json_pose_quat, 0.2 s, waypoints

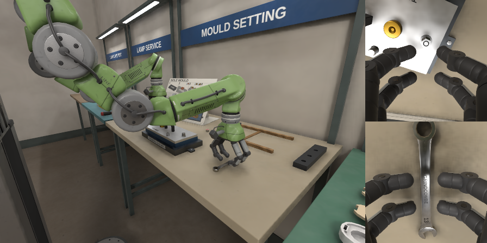R 511 -313 9, 0 0 -100, -1 100 0, 24, tips 18 -20 130, 18 20 130, -18 20 131, -18 -20 131. L 486 126 108, -1 0 -100, -35 94 1, 23, tips 19 19 146, 18 -20 147, -18 -19 146, -18 19 147. Base. Camera 62 -655 325, 57 77 -29, 80 -60 -3
{"right": {"position": [0.511, -0.313, 0.009], "rotation": [0.000, -0.006, 1.000, 0.001], "gripper": 0.024, "thumb": [0.018, -0.020, 0.130], "index": [0.018, 0.020, 0.130], "middle": [-0.018, 0.020, 0.131], "ring": [-0.018, -0.020, 0.131]}, "left": {"position": [0.486, 0.126, 0.108], "rotation": [0.003, 0.176, -0.984, -0.003], "gripper": 0.023, "thumb": [0.019, 0.019, 0.146], "index": [0.018, -0.020, 0.147], "middle": [-0.018, -0.019, 0.146], "ring": [-0.018, 0.019, 0.147]}, "base": [0.000, 0.000, 0.000]}

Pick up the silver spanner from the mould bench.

{"right": {"position": [0.511, -0.313, -0.004], "rotation": [0.002, -0.006, 1.000, 0.001]}, "left": {"thumb": [0.019, 0.020, 0.147]}}
